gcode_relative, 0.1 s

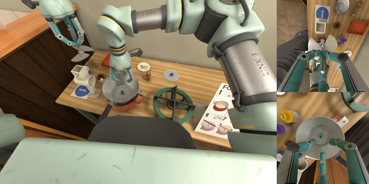R 421 101 221, 1 -1 -100, -100 1 -1, 42, tips 0 -29 147, 25 14 147, -25 14 147. L 458 281 377, 0 0 -100, 91 42 0, 3, tips 0 9 146, 8 -5 146, -8 -5 146. Base. Head 4 57. Camera 96 9 596, 54 3 -84, 7 -100 0

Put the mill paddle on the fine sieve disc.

T1 G91 G1 X-1.5 Y-21.6 Z7.7 A0.1 B-0.1 C-1.5 S42.9
T2 G91 G1 X-2.7 Y-11.1 Z-6.6 A0.0 B0.0 C-4.4 S0.0
